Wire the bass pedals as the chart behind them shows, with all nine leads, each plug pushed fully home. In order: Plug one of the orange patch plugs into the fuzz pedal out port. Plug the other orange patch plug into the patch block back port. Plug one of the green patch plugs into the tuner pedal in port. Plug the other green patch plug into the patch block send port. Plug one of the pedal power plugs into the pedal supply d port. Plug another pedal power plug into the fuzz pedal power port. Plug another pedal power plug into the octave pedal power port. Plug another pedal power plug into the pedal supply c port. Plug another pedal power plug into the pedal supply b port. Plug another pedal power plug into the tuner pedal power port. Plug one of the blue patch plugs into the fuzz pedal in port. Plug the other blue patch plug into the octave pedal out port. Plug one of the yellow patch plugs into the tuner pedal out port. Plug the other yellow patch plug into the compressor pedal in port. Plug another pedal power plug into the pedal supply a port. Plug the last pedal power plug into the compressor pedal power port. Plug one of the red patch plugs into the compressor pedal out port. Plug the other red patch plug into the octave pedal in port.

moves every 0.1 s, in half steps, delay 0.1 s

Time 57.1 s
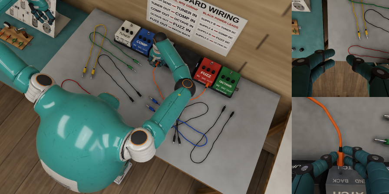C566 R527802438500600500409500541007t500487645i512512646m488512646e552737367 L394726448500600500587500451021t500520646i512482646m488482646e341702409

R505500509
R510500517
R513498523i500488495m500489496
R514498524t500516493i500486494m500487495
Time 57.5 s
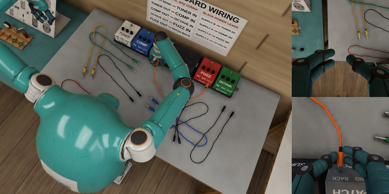C566 R528802440500600500409500541007t500487645i512512646m488512646e551737368 L394726448500600500587500451021t500520646i512482646m488482646e341702409

R513500523t500517491i500485493m500486494
R514500522t500518491i500484493m500485494
R514500520
R511500515
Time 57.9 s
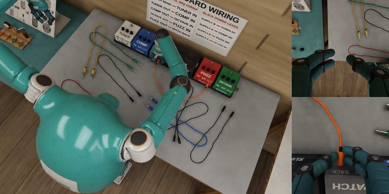C566 R529802443500600499409500541007t500488645i512512646m488512646e548737371 L394726448500600500587500451021t500520646i512482646m488482646e341702409

hold
hold
R505500504
R502500499
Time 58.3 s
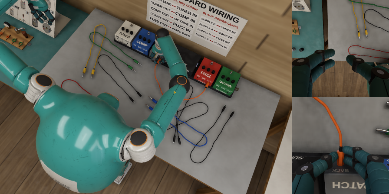C566 R530802443500600499409500541007t500488645i512512646m488512646e547737371 L394726447500600500587500451021t500520646i512482646m488482646e341702409

Re509492495
hold
hold
hold
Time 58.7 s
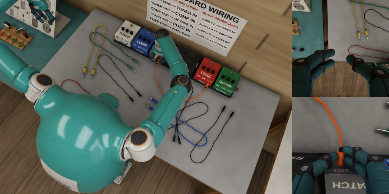C566 R530802443500600500409500541007t500488645i512512646m488512646e548736371 L394726448500600500587500451021t500520646i512482646m488482646e341702409

Rt500513494i500488495m500489495 L518512499500492500500
Rt500505498i500496498m500496498 L536526496500484500500
Rt500499500i500501500m500501500 L561542493500476500500
Rt500498500i500502500m500502500 L576554492500468500500e529524543
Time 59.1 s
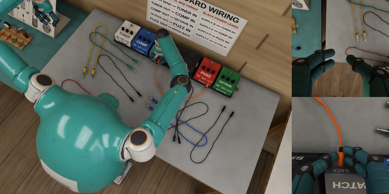C566 R530801443500600500409500541008t500487645i512513646m488513646e548736371 L399730447500600500591500458021t500520646i512482646m488481646e342704411

Rt500497500i500503500m500503500 L586562490500464500500e535526547
R500498500t500496500i500504500m500504500 L588562489502462499500e543520547
R499486498t500495500i500504500m500504500 L588564489500462500500e546528550
R497462495 L588560489502462499500
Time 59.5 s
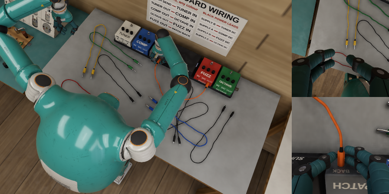C566 R530801443500600500409500541016t500483645i512516647m488517647e548736371 L418743445499600500599501483021t500520646i512482646m488481646e350709421

R488450479 L588562489501462497500
R483446461 L588564489501462497500e563522543
R494454444 L588562489502462499500e565518539
R514470430 L588562489502462499500e572526538
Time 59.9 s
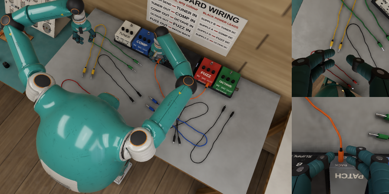C566 R527791437500600500409500541021t500480645i512519647m488519647e553731368 L437756442499600500599501511022t500520646i512482646m488481646e363716432

R545488433 L588562489501462497500
R569496443 L589562491501462497500
R577502450 L589562491500460500500
R574500456 L588562489500460500500
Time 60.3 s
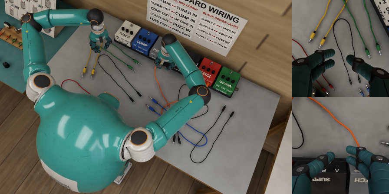C566 R538788424500600501409500541021t500480645i512519647m488519647e566729356 L456770440500600500592500539022t500520646i512481646m488481646e380723440

R557500466e529492458 L588562489502462499500
R537500477e518490471 L586560490502464499500
R517500490 L584560490501464497500
R505502497 L579558490501466497500
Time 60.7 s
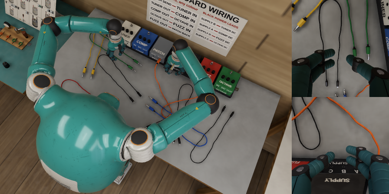C566 R549788417500600500409500541021t500480645i512519647m488519647e573728347 L475783437499600500578501563022t500520646i512481646m488481646e399731442

L562544492502472499500
L544528496502480499500
L521514497
R500500500 L506506499
